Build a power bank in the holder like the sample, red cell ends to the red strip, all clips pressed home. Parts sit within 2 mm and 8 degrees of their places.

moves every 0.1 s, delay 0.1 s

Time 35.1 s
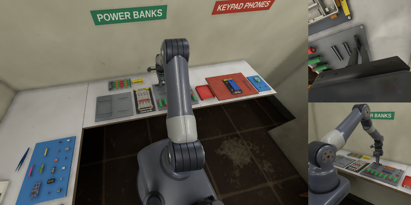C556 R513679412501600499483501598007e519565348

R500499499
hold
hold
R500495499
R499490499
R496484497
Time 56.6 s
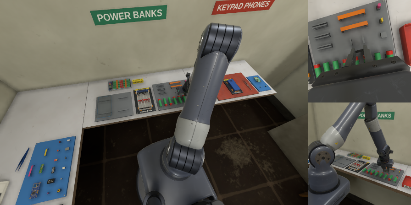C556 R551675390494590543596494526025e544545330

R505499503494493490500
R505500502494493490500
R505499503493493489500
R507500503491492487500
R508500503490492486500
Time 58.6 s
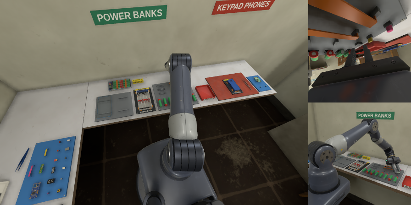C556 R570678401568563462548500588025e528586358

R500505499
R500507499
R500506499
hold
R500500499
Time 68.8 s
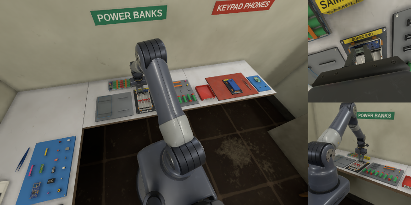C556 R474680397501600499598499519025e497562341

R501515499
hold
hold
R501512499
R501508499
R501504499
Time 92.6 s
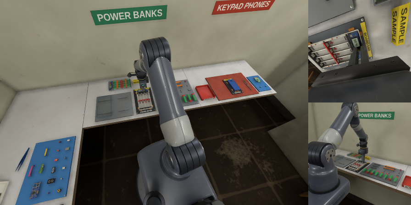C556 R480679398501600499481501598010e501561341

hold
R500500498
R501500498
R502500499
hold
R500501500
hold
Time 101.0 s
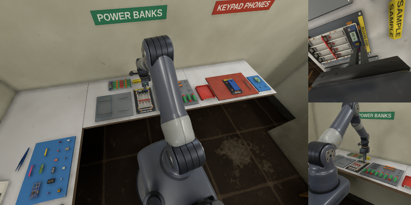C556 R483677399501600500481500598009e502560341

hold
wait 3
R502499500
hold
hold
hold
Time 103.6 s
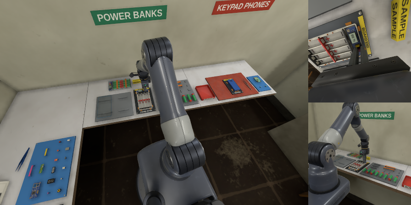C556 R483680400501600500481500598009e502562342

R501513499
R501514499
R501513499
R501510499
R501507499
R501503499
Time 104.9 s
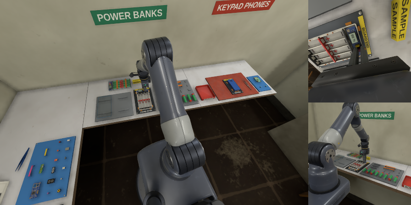C556 R484680399501600500481500598014e502561342

hold
R500499500
R500495500
R501490499
R505485495
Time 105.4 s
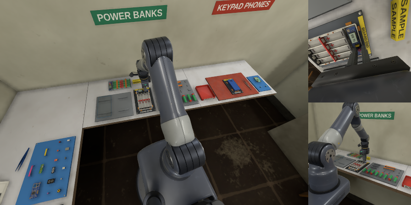C556 R484678399501600500481500598015e503560341

R510482489500500500540
R519487480500500500540
R528494470500500500540
R535498463500500500540
R538499459500500500539
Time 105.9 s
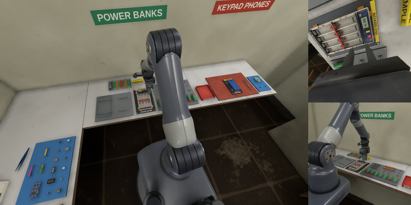C556 R495673387501600500481500598044e509549334

R539500459
R535501462
R526504471
R517506481
R509506490
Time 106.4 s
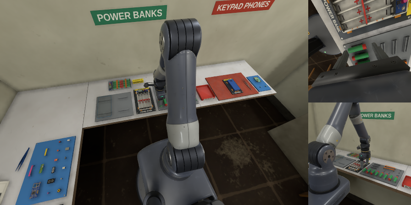C556 R511674369500600500481500598074e517542327

R504504497
hold
hold
hold
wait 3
R499500500
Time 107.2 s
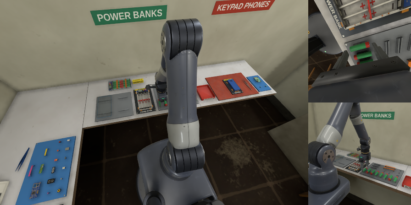C556 R512675368501600500481500598074e517542328

hold
R500500499
hold
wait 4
R501502500500499500500
R501504500500498500500
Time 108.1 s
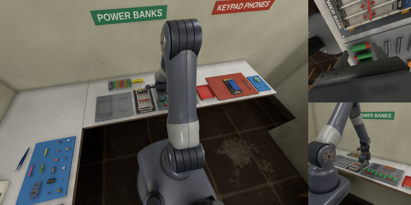C556 R511676368501600500481500598074e517543328

R501505500
R500505500
R500504500
R500502499500500500484
hold
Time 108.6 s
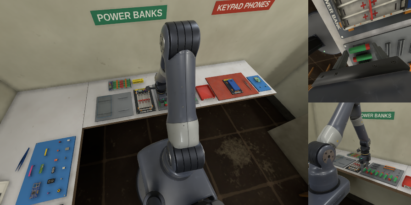C556 R511678368501600500480501598074e517544330

hold
hold
R501499500
R501495500500500500492
R499491499
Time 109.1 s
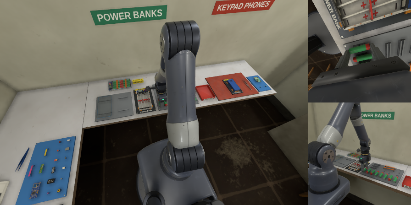C556 R512678368501600499480501598064e517544330

R493485498
R484482498501500500500
R467487497503500501500
R451494495504501501500
R442499495504501501500
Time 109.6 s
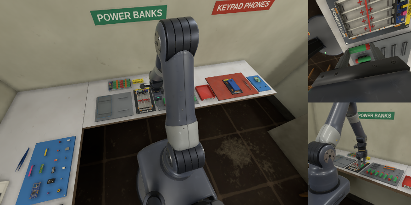C556 R497671367501600503480497598064e510540323

R442501495504501502500
R453503495
R468504497502500501500
R484504498
R495502499
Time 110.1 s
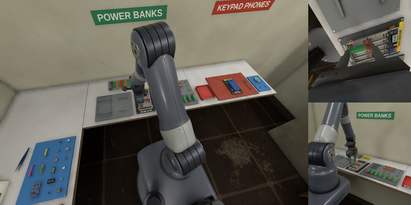C556 R476673366500600508481492598064e498543322

R500501500
hold
hold
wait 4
R502499499
hold
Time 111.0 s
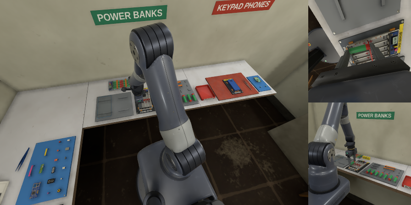C556 R476674366499600508481492598064e498543322

R501499500
hold
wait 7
R501501498
R501504496
R501504497497500499500
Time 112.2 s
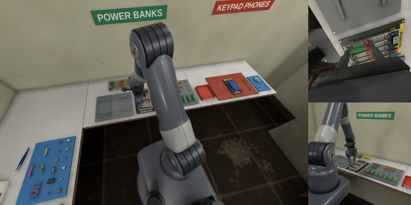C556 R476675365499600508481492598064e498543322

R501502499493500499500
R501503500494500499500
R501505501496500499500
R500506501
R500507500
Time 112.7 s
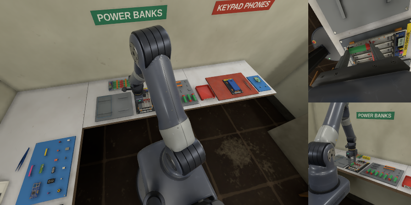C556 R476677365501600499481501598064e497546326

R500507500
R501505499
R501502499
R501500499
R501499499
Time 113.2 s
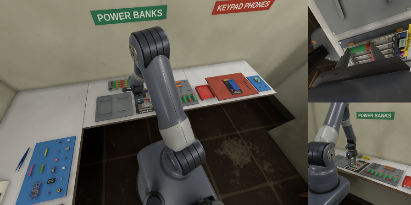C556 R476678365501600500481500598064e496547326

hold
hold
R501499499500500500510
R501499499500500500506
hold
R500500500
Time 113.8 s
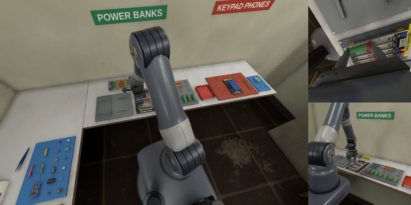C556 R476678365501600500481500598070e497547326

R500497500
R501491500
R505487500
R511487501
R523491503500500500504
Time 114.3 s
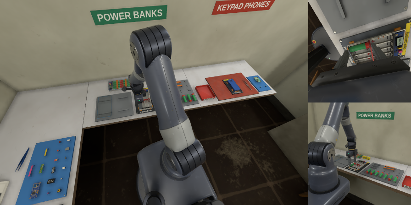C556 R478674365501600500481500598070e499544324

R539496505
R554499507
R563499508
R566500508
R567500509500500500500
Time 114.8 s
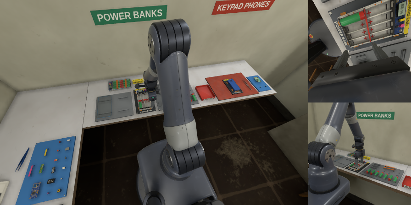C556 R503673369501600499481501598074e515541326

R566500509
R562500509
R552503507
R537506505
R521506503
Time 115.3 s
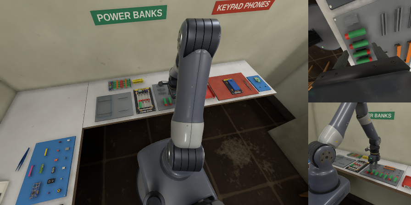C556 R535674373500600499481501598074e532543329

R509504501
R502503500
hold
hold
hold
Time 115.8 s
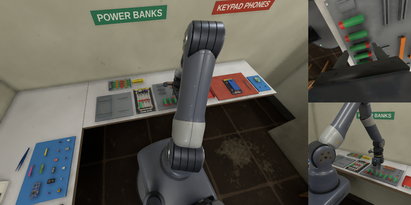C556 R539676374501600499481501598074e533544330

hold
hold
hold
R499499499
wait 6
R500502500
R500505500
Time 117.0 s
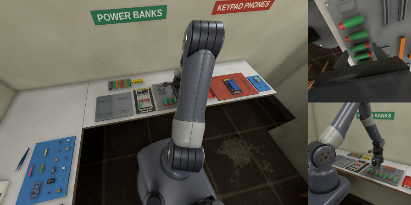C556 R538676374501600499481501598074e533544331

R500506499
R500505499
R501503499
R501502500500500500484
hold
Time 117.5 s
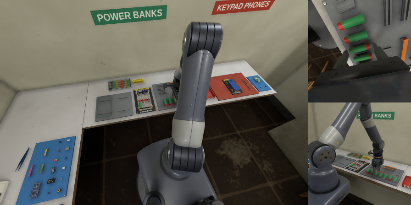C556 R539678373501600499481501598074e533546332

hold
R500499499
hold
R500495499500500500492
R499491499
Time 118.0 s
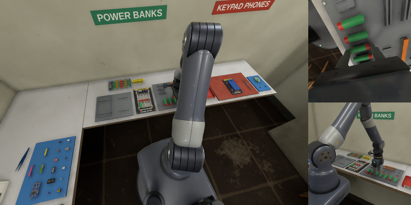C556 R539678373501600499481501598064e533545332

R494485499
R486482498501500500500
R472486496502500501500
R458494494502500501500
R448498493502500500500
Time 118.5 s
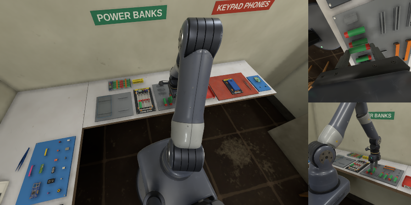C556 R527671372500600501481499598064e526541327

R441499492502500501500
R438500491503500501500
R439500491503500501500
R442499492502500501500
R446500493502500502500
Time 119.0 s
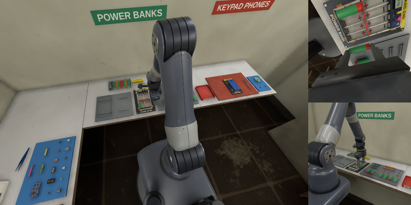C556 R494671368500600506481494598064e508540323

R460503494502500502500
R475505496
R487504499
R496502500
R501501499
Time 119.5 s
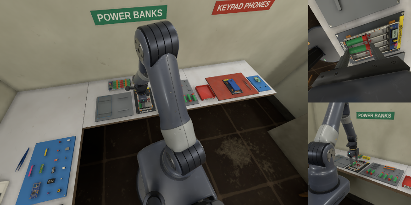C556 R481673367499600508481492598064e501542323

hold
hold
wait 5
R501502498
R501504497
R501504497497500499500
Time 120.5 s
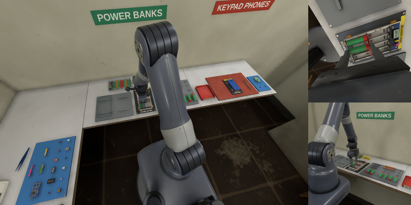C556 R481675366499600508481492598064e501543323

R501502499493500498500
R501503500494500499500
R500505501497500500500
R500506500
R500507500
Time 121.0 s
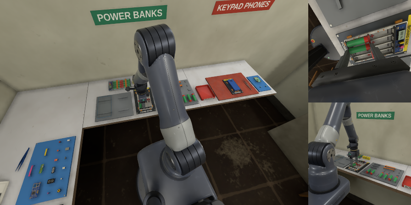C556 R481677366501600500481500598064e500546327

R501507500500500500500
R501506499
R501502499
R501500499
hold
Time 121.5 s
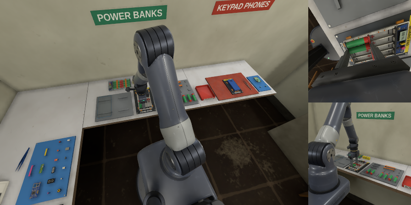C556 R481678366501600500481500598064e500546327

hold
R501500499
R500500500500500500510
R500500500500500500506
hold
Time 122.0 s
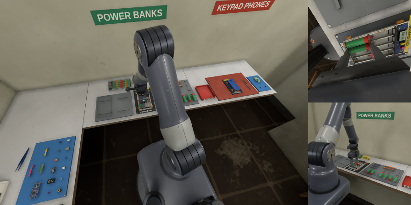C556 R481678367501600500481500598071e499546327

hold
R501499499
R501494499
R501488500500500500500
R506487501
R514489502500500500504
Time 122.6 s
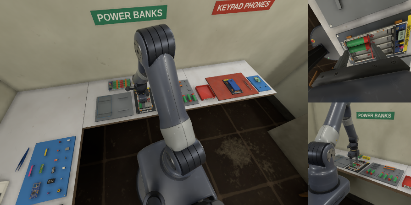C556 R481675367501600500481500598070e501544325

R528493503
R540497505
R550499507
R555500507
R558500507
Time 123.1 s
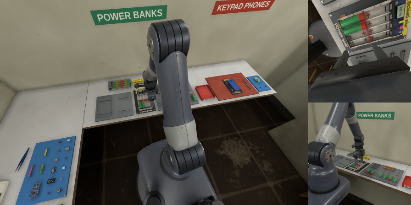C556 R501673369500600500481500598074e514542326

R559500507
R558499508
R557499508
R555501508
R551502507
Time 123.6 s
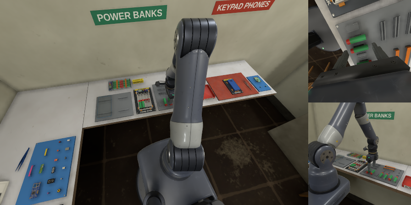C556 R532673373500600500481500598074e531542329

R539504505
R526506503
R512506502
R504504500
hold
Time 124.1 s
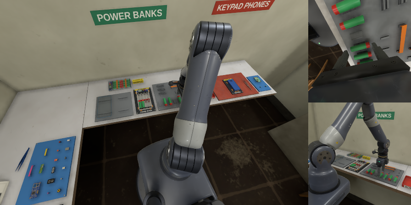C556 R548676375500600499481501598074e538545331

hold
hold
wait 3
R499502500
R499504500
R500505500
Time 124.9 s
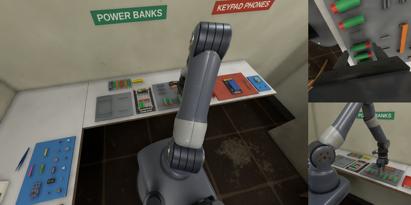C556 R547676375501600500481501598074e538546332

R501505500
R500504500
R500502500500500500484
hold
hold
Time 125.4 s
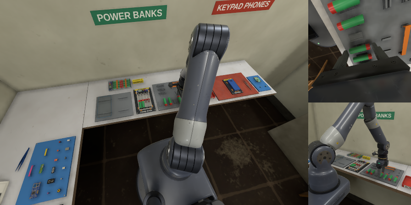C556 R547679375501600499481501598074e539547333

hold
hold
hold
R500499499
R500495499500500500492
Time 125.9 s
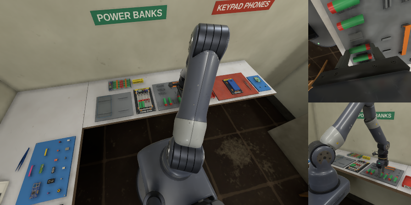C556 R547678375501600499481501598064e538547333

R499490499
R494485499
R485483497501500500500
R470487495
R455494493502500500500
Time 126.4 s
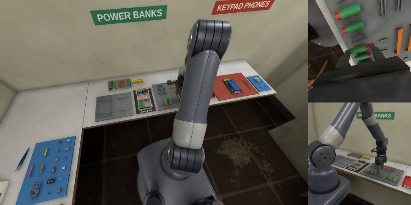C556 R540672375501600500481500598064e534542328

R443498492502500501500
R438499491502500501500
R435499491503500501500
R435500490503500501500
R439500490502500502500
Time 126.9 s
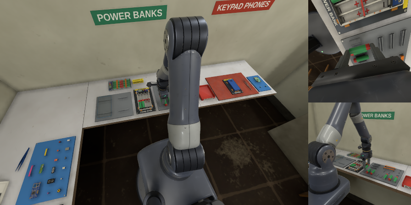C556 R507671370501600505481495598064e515540324

R444501492502500502500
R457503494
R472505496501500501500
R487504498
R496502499
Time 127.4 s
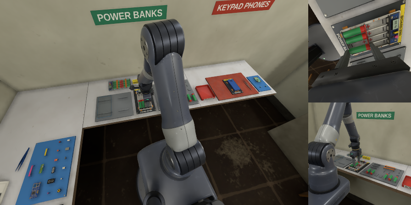C556 R487673368499600508481492598064e505541323

hold
R500500500
hold
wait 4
R502502498
R502504497
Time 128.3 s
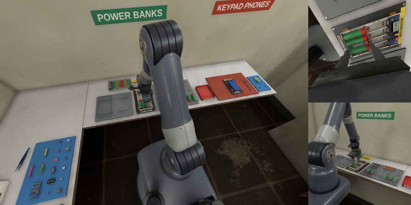C556 R487674368499600508481492598064e504542324

R502504497497500499500
R501502498493500498500
R500503500494500499500
R500505500497500500500
R501507500498500500500
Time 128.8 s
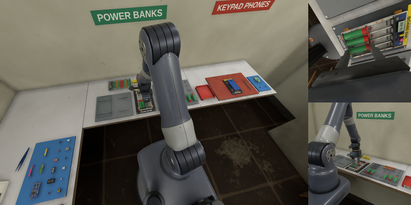C556 R487676367501600500481500598064e503545327

R501508500
R501509500
R501507499
R501502499
R501500499
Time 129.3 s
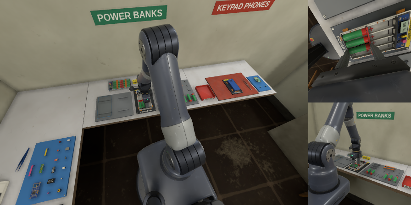C556 R487678368501600499481501598064e503546328

hold
hold
R501500499500500500510
R501500499500500500506
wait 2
R501497500
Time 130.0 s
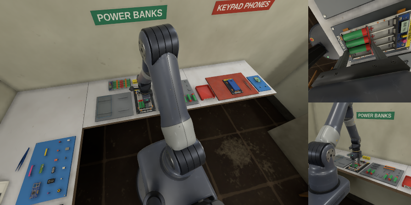C556 R487678367501600499481501598070e503546328

R501491500
R503487500
R509487501
R521491503500500500504
R536496505
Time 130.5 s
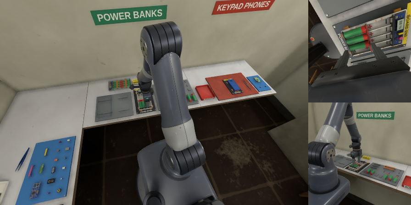C556 R488674368501600499481501598070e505543326

R548499506
R557499508
R560499508
R561500508
R560500508
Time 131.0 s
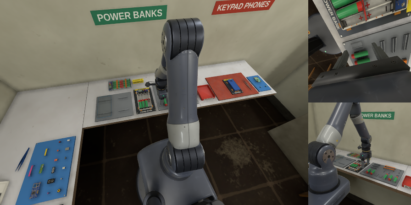C556 R515673371500600499481501598074e520542327

R561500509
R560500509
R557501508
R547502506
R534505504
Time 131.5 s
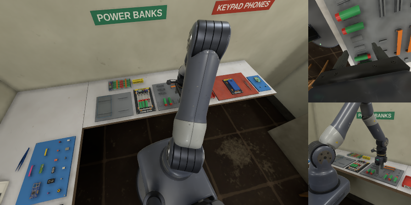C556 R549673376500600499481501598074e540545330

R519506503
R508505502
R501503500
hold
hold
